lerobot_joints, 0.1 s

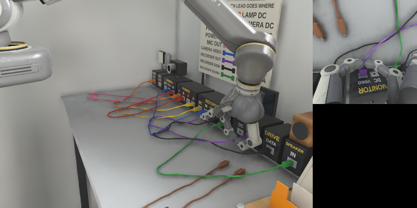R joints 28 66 -33 76 -106 -69 42, 536 -437 893, 16 19 -97, 22 95 22, 0, tips 0 -15 159, 30 125 156, 0 8 161, -30 125 156. Torso joints 879. Base. Camera -112 -824 1267, 62 71 -34, 75 -66 0
{"j1.pos": 28.4, "j2.pos": 65.9, "j3.pos": -33.2, "j4.pos": 76.4, "j5.pos": -106.2, "j6.pos": -68.8, "j7.pos": 41.8, "grip.pos": 0, "thumb_x.pos": 0.0, "thumb_y.pos": -14.8, "thumb_z.pos": 158.8, "index_x.pos": 30.3, "index_y.pos": 125.2, "index_z.pos": 156.5, "middle_x.pos": 0.0, "middle_y.pos": 8.1, "middle_z.pos": 160.8, "ring_x.pos": -30.3, "ring_y.pos": 125.2, "ring_z.pos": 156.2, "t1.pos": 879.3, "forward.pos": 0.0, "left.pos": 0.0, "turn_left.pos": 0.0}

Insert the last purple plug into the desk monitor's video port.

{"j1.pos": 28.4, "j2.pos": 65.9, "j3.pos": -33.2, "j4.pos": 76.4, "j5.pos": -106.2, "j6.pos": -68.8, "j7.pos": 41.8, "grip.pos": 0, "thumb_x.pos": 0.0, "thumb_y.pos": -10.3, "thumb_z.pos": 157.7, "index_x.pos": 30.3, "index_y.pos": 124.9, "index_z.pos": 156.7, "middle_x.pos": 0.0, "middle_y.pos": 2.5, "middle_z.pos": 159.7, "ring_x.pos": -30.3, "ring_y.pos": 125.4, "ring_z.pos": 156.4, "t1.pos": 879.3, "forward.pos": 0.0, "left.pos": 0.0, "turn_left.pos": 0.0}
